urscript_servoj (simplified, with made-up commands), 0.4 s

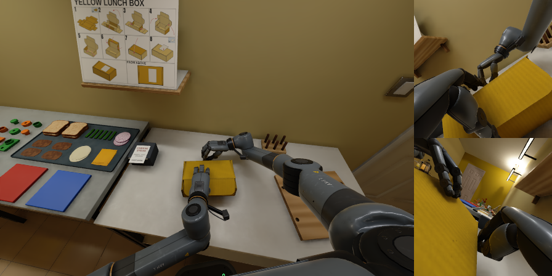R joints 47 29 -75 31 -14 70 66, 588 -75 869, -10 59 -80, 18 80 57, 0, tips 17 41 123, 24 52 125, 6 50 124, -13 52 121. L joints 9 25 -71 109 -44 -66 81, 434 -51 910, 41 -10 -90, -90 13 -42, 96, tips 17 15 121, 29 -105 124, 6 -107 125, -18 -107 121. Torso joints 752. Base. Camera 130 -12 1508, 68 -10 -72, -15 -99 0
right: servoj([0.8195, 0.5024, -1.3160, 0.5409, -0.2473, 1.2252, 1.1555])
right: rq_move(255)
right: set_thumb([0.017, 0.041, 0.123])
right: set_index([0.024, 0.052, 0.125])
right: set_middle([0.006, 0.050, 0.124])
right: set_ring([-0.013, 0.052, 0.121])
left: servoj([0.1647, 0.4313, -1.2316, 1.9031, -0.7594, -1.1509, 1.4153])
left: rq_move(0)
left: set_thumb([0.017, 0.015, 0.121])
left: set_index([0.029, -0.105, 0.124])
left: set_middle([0.006, -0.107, 0.125])
left: set_ring([-0.018, -0.107, 0.121])
set_torso([0.752])
set_base([0.000, 0.000, 0.0000])

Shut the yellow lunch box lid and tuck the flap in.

right: servoj([0.8195, 0.4997, -1.3168, 0.5368, -0.2469, 1.2271, 1.1543])
right: set_thumb([0.017, 0.043, 0.122])
right: set_index([0.024, 0.050, 0.124])
left: servoj([0.2259, 0.3730, -1.1483, 1.9604, -0.4801, -1.2654, 1.2228])
left: set_thumb([0.017, 0.011, 0.122])
left: set_index([0.029, -0.106, 0.124])
set_base([0.000, 0.000, -0.0003])
